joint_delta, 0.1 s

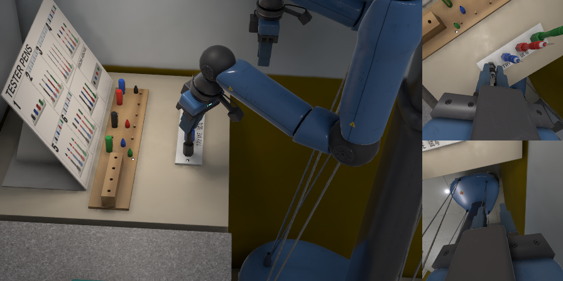R joints 8 -32 140 0 -107 -8, 233 -236 1006, 1 0 -100, 0 -100 0, 30. L joints -32 -5 110 3 -85 -9, 407 -6 962, 26 -23 -94, -66 -75 0, 14. Torso joints 828. Base. Camera 358 1171 1943, 0 -75 -66, -100 -4 5

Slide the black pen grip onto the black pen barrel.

L500500500500500500515 B500500500
